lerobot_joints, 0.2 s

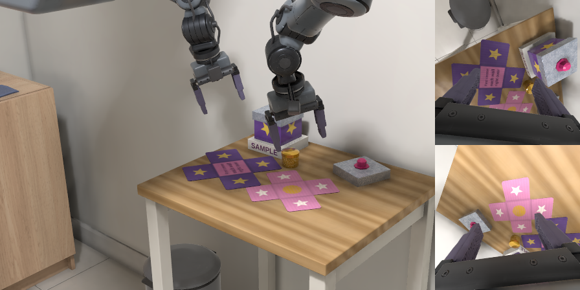R joints 64 47 -98 104 -54 -35 80, 454 -224 163, 28 1 -96, -80 55 -22, 94. L joints 69 25 -100 86 -55 -28 23, 516 91 163, 26 -9 -96, 83 -49 27, 94. Torso joints 620. Base. Camera -596 -1114 708, 62 69 -38, 73 -68 -4
{"right_j1.pos": 64.0, "right_j2.pos": 47.4, "right_j3.pos": -98.1, "right_j4.pos": 103.7, "right_j5.pos": -54.2, "right_j6.pos": -34.9, "right_j7.pos": 79.8, "right_grip.pos": 100, "left_j1.pos": 68.5, "left_j2.pos": 25.4, "left_j3.pos": -99.9, "left_j4.pos": 85.7, "left_j5.pos": -55.4, "left_j6.pos": -27.7, "left_j7.pos": 23.1, "left_grip.pos": 100, "t1.pos": 620.1, "forward.pos": 0.0, "left.pos": 0.0, "turn_left.pos": 0.0}

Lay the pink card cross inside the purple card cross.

{"right_j1.pos": 64.4, "right_j2.pos": 47.7, "right_j3.pos": -97.6, "right_j4.pos": 104.4, "right_j5.pos": -55.3, "right_j6.pos": -34.9, "right_j7.pos": 80.5, "right_grip.pos": 100, "left_j1.pos": 69.0, "left_j2.pos": 25.7, "left_j3.pos": -99.6, "left_j4.pos": 86.5, "left_j5.pos": -56.2, "left_j6.pos": -27.7, "left_j7.pos": 23.7, "left_grip.pos": 100, "t1.pos": 596.1, "forward.pos": -0.1, "left.pos": 0.0, "turn_left.pos": 0.0}
